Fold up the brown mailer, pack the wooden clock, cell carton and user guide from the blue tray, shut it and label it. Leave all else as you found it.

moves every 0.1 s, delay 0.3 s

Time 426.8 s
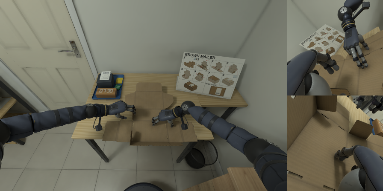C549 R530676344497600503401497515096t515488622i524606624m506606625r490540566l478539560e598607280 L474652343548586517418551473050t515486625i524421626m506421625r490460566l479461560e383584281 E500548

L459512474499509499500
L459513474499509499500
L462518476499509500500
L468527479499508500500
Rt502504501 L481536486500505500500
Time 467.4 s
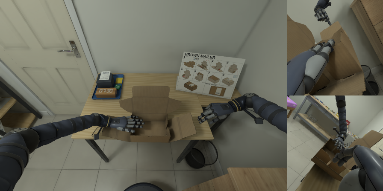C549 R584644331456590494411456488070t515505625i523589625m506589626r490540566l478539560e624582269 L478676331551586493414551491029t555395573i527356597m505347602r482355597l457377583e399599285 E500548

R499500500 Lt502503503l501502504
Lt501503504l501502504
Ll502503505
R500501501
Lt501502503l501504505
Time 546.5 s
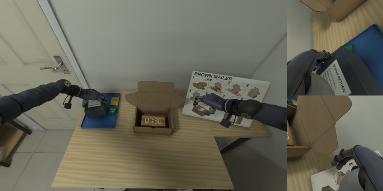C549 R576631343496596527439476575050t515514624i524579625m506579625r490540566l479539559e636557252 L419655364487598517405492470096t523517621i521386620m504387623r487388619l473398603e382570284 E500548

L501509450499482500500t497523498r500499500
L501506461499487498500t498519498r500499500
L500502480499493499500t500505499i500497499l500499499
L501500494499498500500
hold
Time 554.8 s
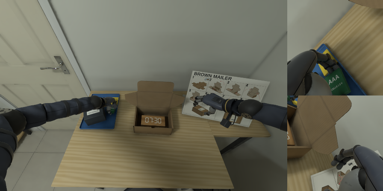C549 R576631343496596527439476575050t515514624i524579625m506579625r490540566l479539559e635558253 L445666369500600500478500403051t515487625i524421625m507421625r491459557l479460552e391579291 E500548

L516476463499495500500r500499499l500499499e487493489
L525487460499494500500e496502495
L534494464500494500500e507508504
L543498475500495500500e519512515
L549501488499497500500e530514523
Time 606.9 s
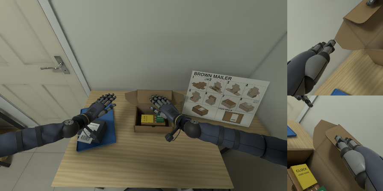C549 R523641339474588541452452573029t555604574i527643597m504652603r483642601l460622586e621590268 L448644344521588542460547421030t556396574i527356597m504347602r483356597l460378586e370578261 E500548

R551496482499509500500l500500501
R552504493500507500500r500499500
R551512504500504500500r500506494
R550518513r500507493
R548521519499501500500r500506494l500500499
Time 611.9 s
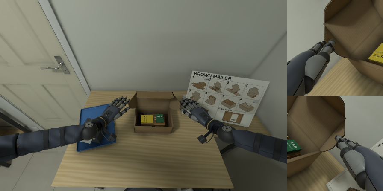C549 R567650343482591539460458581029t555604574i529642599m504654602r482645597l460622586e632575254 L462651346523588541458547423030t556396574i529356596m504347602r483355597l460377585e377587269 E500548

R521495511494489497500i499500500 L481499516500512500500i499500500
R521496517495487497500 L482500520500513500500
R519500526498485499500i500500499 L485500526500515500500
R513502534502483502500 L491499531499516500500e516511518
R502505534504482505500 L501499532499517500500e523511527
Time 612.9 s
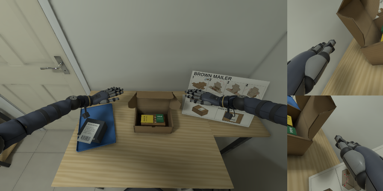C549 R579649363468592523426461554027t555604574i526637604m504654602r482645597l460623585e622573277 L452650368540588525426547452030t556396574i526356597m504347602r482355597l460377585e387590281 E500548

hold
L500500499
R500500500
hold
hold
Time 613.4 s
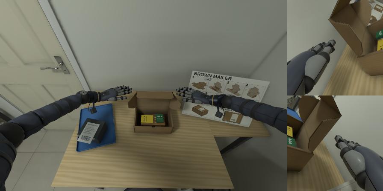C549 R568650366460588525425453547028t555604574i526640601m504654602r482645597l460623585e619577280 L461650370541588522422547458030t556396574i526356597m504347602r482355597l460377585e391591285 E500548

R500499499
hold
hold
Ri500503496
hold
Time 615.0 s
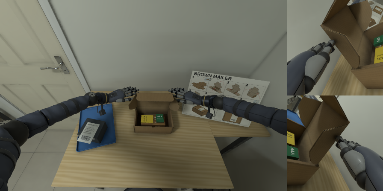C549 R554650364460588525425453547028t554604574i526640601m504654602r482645597l460623585e618577281 L474650367541588522422547458030t555396574i526356597m504347602r482355597l460377585e394591287 E500548

R498512479518500498500 L501513479518500500500t501501500
R499515482518500498500t502500500i501503496 L500515483518499500500t502501500
R499519486518500499500i502503496 L500519486518500500500t502501501i501499499
R499522489518500499500t503499501i503503496 L500522489518500500500t501500501i502499499
R499523492517500498500i503503495 L500523492518499500500
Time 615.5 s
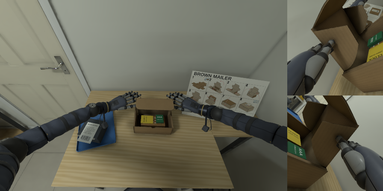C549 R552653357460580544425444535028t554605574i525641600m504654602r482645597l460623585e621586272 L476654360543580541423556471029t555396574i526356596m504347602r482355597l460377585e392601277 E500548

R499519495513501498500t503498501i503502496 L500519494514499501500t500501501i502501501
R500511498507501499500i503502496 L500511498t499500501
Rt500500501i503501496
Rt498501500 L500502501t498499500i502502501
R499502500i501499498 Li502502502
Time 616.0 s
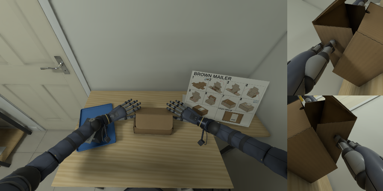C549 R552662353460565565425436518031t558603575i526643597m504654602r482645597l460623585e616602260 L476662356544565562424563487032t557397575i526354594m504347602r482355597l460377585e402620260 E500548

Rt498501500i501500497 Lt499499500i502504503
hold
Ri501501499 Lt500500499i502503503
Ri500501500 Lt499499500
R506498498497500500500i500500501 L493498498498500500500t498499500i502501501
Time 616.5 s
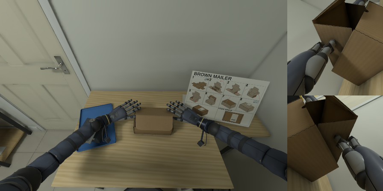C549 R552663353461565565425437518030t557604574i528643594m504654602r482645597l460623585e616602260 L476663356543565562423563487030t557397575i527357596m504347602r482355597l460377585e402619260 E500548

R519495495492500501500t500500501 L481491496493500500500t499499500i501502502
R524493492488500501500i500500502 L476487494489500499500
R519494490484500502500t501500500i500502499 L480487492485501499500
R513496490482499503500t498501500i500499502 L486489491483501498500i499499500
R512497490482499504500t499501500i499499503 L488490491482501498500t501500500
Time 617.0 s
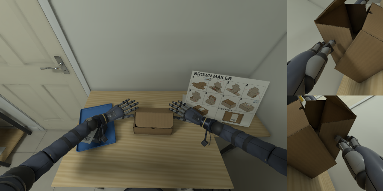C549 R558661351460571558425438524031t557603575i527644594m504654602r482645597l460623585e620597259 L470660355544570556424562481028t556396574i528359599m504347602r482355597l460377585e395614260 E500548

R511495485482501503500t498501500 L491488489482500498500i499498499
R508490477483503501500 L496483486483498499500i500498498
R503483469486504498500t501500500i500499500 L505478482486496500500t501500500
R498479463491505496500t502499500i500501498 L517473480492494501500t499500500
R496477462494506495500t501500500 L524472479497493502500
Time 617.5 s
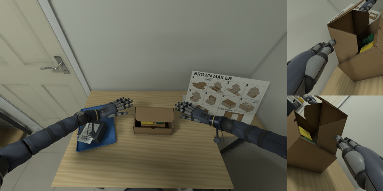C549 R563659343456583535429444542030t555604575i527644596m504654602r482645597l460623585e625587260 L465655349547582533426557464029t557396574i527357598m504347602r482355597l460377585e385602264 E500548

R495480466495506495500i500501498 L524474481498493502500t497499500
R495482471496506495500 L521478484498493502500t498499500
R495484473497505496500t499500500 L519481486498493502500t498499500
R496483472496505496500 L523486487499492502500t501500500
R495482469496505495500 L529491488499490502500
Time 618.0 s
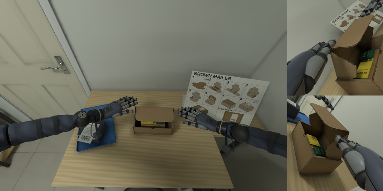C549 R562649325466590526430457557029t556604575i526642599m504654602r482645597l460623585e634572250 L474641339541586529430550449030t555396574i527356596m504347602r482355597l460377585e377581273 E500548

R493482469496506495500 L532495489499489502500
R486489476498506498500 L531500492500489501500t501501500
R480494485501506500500 L530504495500490501500
R476496489502506501500e498515498 L529505497500490500500t499500500
R468500495503507502500 L520503498500493500500t499500500
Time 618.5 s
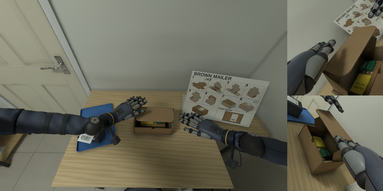C549 R559640309477595523434467568029t555604575i526641600m504654602r482645597l460623585e638560239 L490636332532588534440547435030t556396574i527356596m504347602r482355597l460377585e386572290 E500548

R458508500505508504500 L508501498
R450510506507508506500
R448511507507508506500
R463508505505506504500
R485503501
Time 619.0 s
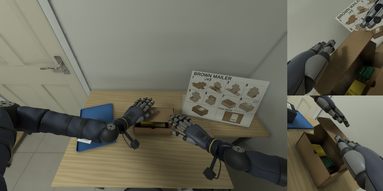C549 R542641307476592532445460573029t555604575i526641600m504654602r482645597l460623585e635574239 L498637331528588537447547429030t555396574i527356596m504347602r482355597l460377585e395577296 E500548

R498501499501501500500
L501500500
R500500500
hold
R500505502 L499505499
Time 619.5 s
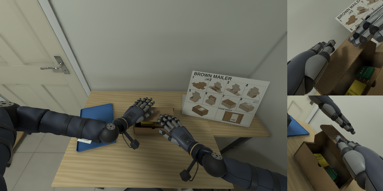C549 R530643309475588539452453574029t556604575i526641600m504654602r482645597l460623585e626595239 L498637331528588537447547430030t555396574i527356596m504347602r482355597l460377585e395577296 E500548

R500511503 L500512498e503507499
R499514503 L500517498e503509499
R499514503 L499518498e503511497
R499517500r500499501e496507498 L499517494e501511496
R499521495e495508494 L499513490
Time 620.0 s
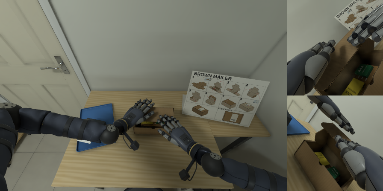C549 R530646310475588539452453574029t556604575i526641600m504654602r482645597l460623585e625597239 L498640331529588537447547430030t555396574i527356596m504347602r482355597l460377585e396579295 E500548

R500523495 L499512489i499501502
R500522499r501499502 L499510491i499502503
R500521503 L500509494
R500518506r501499502 L500508495i499501501
R500516505 L500509495
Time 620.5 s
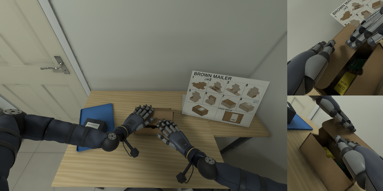C549 R529657309474588540452453574029t556604575i526641600m504654602r482646596l460623585e621602236 L497648327529588537447547430031t555396574i527355595m504347602r482355597l460377585e396585293 E500548

R500514503r500498503 L499510494
R501514500 L499511493i500503503
R500513498r498499501 L499511493l500499498
R500510497r498498503 L500513493i500504505e503507498
R500506498r497498502 L500514494i500504505e504507498
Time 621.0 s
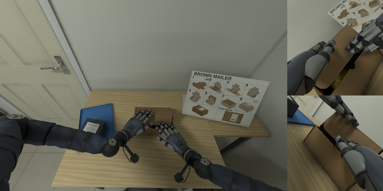C549 R530666310474588540452453574029t556604575i526641600m504654602r484646597l460623585e618607233 L497653323529588537447547430031t555396574i527354594m504347602r482355597l460377585e396589291 E500548

L499514495i499504505l500499498e503508497
R500500500 L499514495l500499499e502508496
Rr498500499 L500511496i499504504l500500499e502506498
L500505498i499504504
Rr498502497 Li500505504l500500499
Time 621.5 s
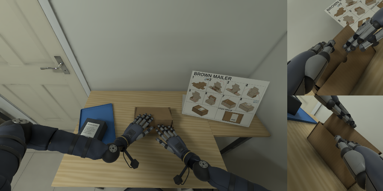C549 R529669309475588540452453574029t556604575i526641600m504654602r483642601l460623585e617608232 L497660320529588538447547430030t555396574i527356596m504347602r482355597l460378586e398593289 E500548

Rr498503496 Li500504504
Rr498505494 Li500505505
hold
Rr498504495
R505497494 Li499505505
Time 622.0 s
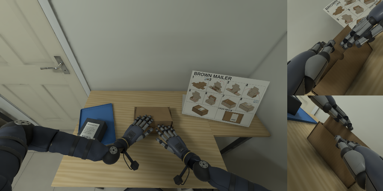C549 R529669309475588539452453574029t556604575i526641600m504654602r483642599l460623585e617608232 L497661319529588537447547430030t555396574i527357596m504347602r482355597l460377585e398593289 E500548

R512494484499499499500r498503497
R525488482496495497500r500500501e527465502 L500504499i499504505
R538481489493491495500r501499503e537445517 L500509497
R547479498491489493500e537434523 L500513497i499503503
R548480504491487493500e529433522 L500514498i500500501
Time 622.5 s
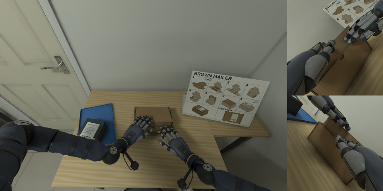C549 R535666304475590537449456574029t556604575i526641600m504654602r481647595l460623585e623601231 L497661319529588537447547430028t555396574i527359599m504347602r482355597l460377585e398594289 E500548

R539484510494487496500r501500499 L500512498
R527491517497489499500r500501498 L499509499i499500500
R518496521499490500500r500500499 L500508499i500501501
R517497525500490500500r500499501 L500508500
R521498533501488501500 L500510500
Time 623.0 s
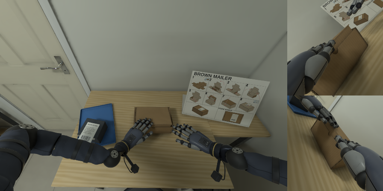C549 R556657306477595521430469565029t556604575i526641600m504654602r482646597l460623585e635573241 L497667318529588537447547430029t555396574i526357598m504347602r482355597l460377585e399597287 E500548

R525498543501484501500e494505525 L500512500
R526498547501482501500 L500513500i500499499
R525499546500483502500 L500513501i500499498
R516499530500489502500 L500509501i500500498
R506500512 Li500501499r500501502l500501501
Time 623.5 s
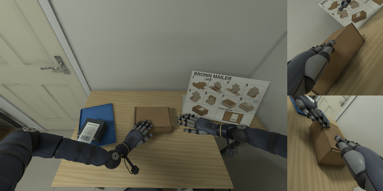C549 R568656325471594516417467544029t556604575i526641600m504654602r482645597l460623585e633573253 L497673318529588537447547430029t555396574i527358599m504347602r482355597l460377585e401600286 E500548

Li500502501r500501502l500501501
R500500500500500499500 Li500501500
R500500500 Li500501500l500501502
R500500500500500500500 Li501500498m500501502
Li501500498m500502502l500501501
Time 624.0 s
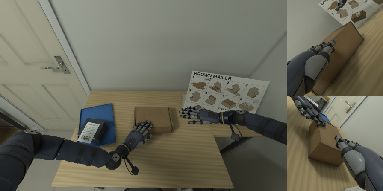C549 R572656333468594513413466536029t556604575i526641600m504654602r482645597l460623585e630576260 L497674318530587539447549430031t555396574i526355596m504346601r482354597l460377585e401602285 E500548

L499504500i501499497m500501501
L499503500i501499497m500502502l500500501
L499494500i501499496r500502502e499492506
L499482500i501498495e495487508
L496473502499498501500i500499497m500501501r500501501e491484506
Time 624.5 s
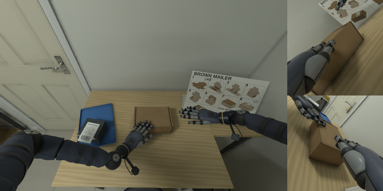C549 R572655333468594513413466536029t556604575i526641600m504654602r482645597l460623585e630576259 L497674318529587539447549430031t555396574i527354595m504346601r482354597l460377585e401602285 E500548

L491470502499496500500i499502503m500499499r500499499l500500499e487484502
L480474504500492500500i499504507e483486497
R499500500 L468480507500488500500i500502504l500500499e479488491
L462483509500485500500i500501502e478489488
L463485509500485500500e481490487
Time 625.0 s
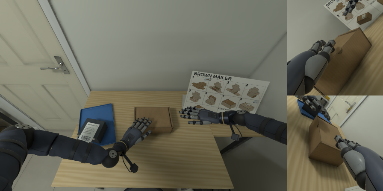C549 R572656333468594513413466536029t556604575i526642600m504654602r482645597l460623585e630576259 L492662319526588539451547426031t555396574i527355595m504347602r482355598l460378585e395595286 E500548

L477491505500490501500i500501501
L492497502
hold
L500501501500500500500
L500500500
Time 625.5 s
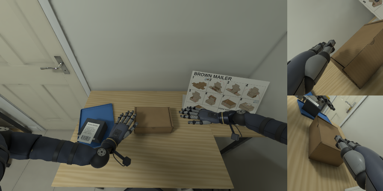C549 R572656333468594513413466536029t556604575i526642599m504654602r482645597l460623585e631576259 L478656322518588543467547418030t555396574i527357597m504346602r482355598l460378585e388590281 E500548

hold
hold
hold
L500500499
hold
L500499499
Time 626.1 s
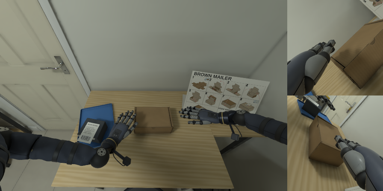C549 R572656333468594513413466536029t556604575i526642599m504654602r482645597l460623585e630576259 L478656322518588543467547418030t555396574i527357597m504346602r482355598l460378585e388590281 E500548

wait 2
Lt502501501i500501501
Ri501502497 Lt518516510i499508509m501506505r500506506l500501501
Lt522544528i498521519m501520515r502539522l501515513
Lt503573543i498529522m502531519r505586510l510559516
Lt461589541i498528518m501538516r507594467l517579488
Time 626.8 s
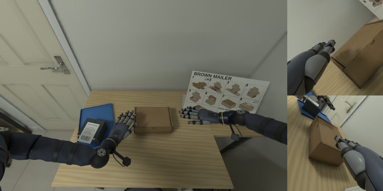C549 R572656333468594513413466536029t556604575i526642599m504654602r482645597l460623585e630576259 L478656322518588543467547418030t556397574i527357597m504346602r482355598l460378585e388590281 E500548

Lt445571524i499518510m501528509r505561448l515563462
Lt453542506i499509504l512524461
Lt476522497l505503481
Lt489510497r500500496l502499494
L492500495502499499500t496494500i500507501m500508500l501500497
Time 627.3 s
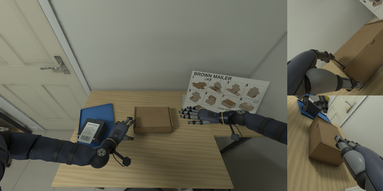C549 R572656333468594513413466536029t556604575i527641600m504654602r482645597l460623585e630576259 L478656322518588543467547418091t532498626i524392623m506391625r490460574l477461571e388590281 E500548

L475498484505497498500t498485501i500512501m500512500
L461497474508496496500i500513501m500512500e473495467
L456496470510496496500t499490500i500511500m500512500e472491464
L456496470510496496500t500490500i500511500m500512500e475490464
L456497471510495496500t500488500i500510500m500512500e478489466
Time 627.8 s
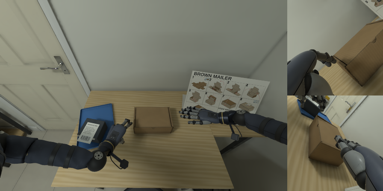C549 R572656333468594513413466536029t556604575i527641600m504654602r482645597l460623585e630576259 L471655318518586548470551420081t515499625i524404626m506403625r490460567l479461560e381590273 E500548

L457497472510495496500t500489500i500511500m500512500e481488468
L457497472509495496500t500491500i500511500m500512500e484487471
L456497471509496496500t500491500i500512500m500511500e487487474
L456497471510496496500t500499499i500502499m500502499r500500499e489489474
L456497471510495496500t500500499i500503500m500502500e491491475
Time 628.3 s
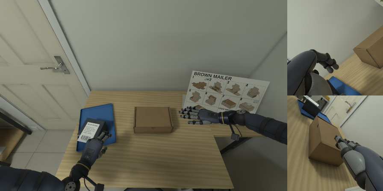C549 R572656333468594513413466536029t556604575i527641600m504654602r482645597l460623585e630576259 L448652303519574564480567428047t515483625i524421626m506421626r490460567l479461559e370583255 E500548

L457497472510495496500t500499500i500502500m500501500e494494479
L460501481510495496500t500494499i500505499m500504499r500500499l500500499e498500488
L466509498509496496500t500496500i500502500m500502500r501500500l500500501e502507499
L478517518506497497500t500497500i500502500m500502500l501500500
L495521535503498499500t500500501i500499501m500500501r500500501l500500501
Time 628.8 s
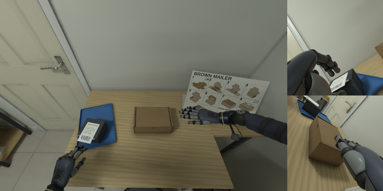C549 R572656333468594513413466536029t556604575i527641600m504654602r482645597l460623585e630576259 L425650288518560578491580440035t515479624i524430626m506429625r490460566l479461559e365579244 E500548

L504518535t500498500i500501500m500501500r499500500
L504509519t500501500i500499500
L501502504
Ll501500500
Lm500499500
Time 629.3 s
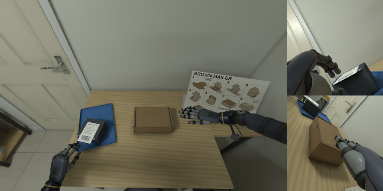C549 R572655333468594513413466536029t556604575i527641600m504654602r482645597l460623585e631576259 L418657299518553583496585447029t515475624i524431626m506431625r490460566l478461560e369585248 E500548

L501501504
L503502511
L505502517500499500500
L504501518
L503501516
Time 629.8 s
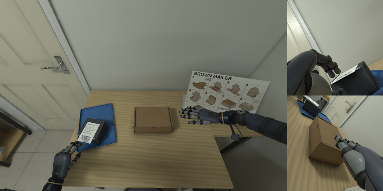C549 R572655333468594513413466536029t556604575i527641600m504654602r482645597l460623585e631576259 L418658300517553583496584446031t515476624i524431625m506431625r490460566l479461560e369586249 E500548

L503500516
L503500513
hold
L500500501
hold
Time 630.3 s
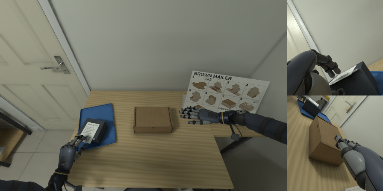C549 R572655333468594513413466536029t556604575i527641600m504654602r482645597l460623585e631576259 L421659310516553583497584447031t515476624i524431625m506430625r490460566l479461560e371587252 E500548

hold
Lt500495500i500505500m500505500
hold
Lt500495500i500505500m500505500
Lt500496500i500505500m500505500
Lt500496500i500505500m500505500
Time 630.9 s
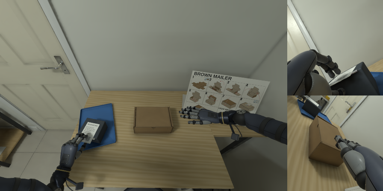C549 R572655333468594513413466536029t556604575i527641600m504654602r482645597l460623585e630576259 L421659311516553583497584446024t515473624i524434626m506434625r490460566l479461560e371587252 E500548

Lt500496500i500505500m500505500
Lt500496500i500506500m500505500
Lt500496500i500506500m500505500
Lt500496500i500506500m500505500
Lt500496500i500501500m500500499
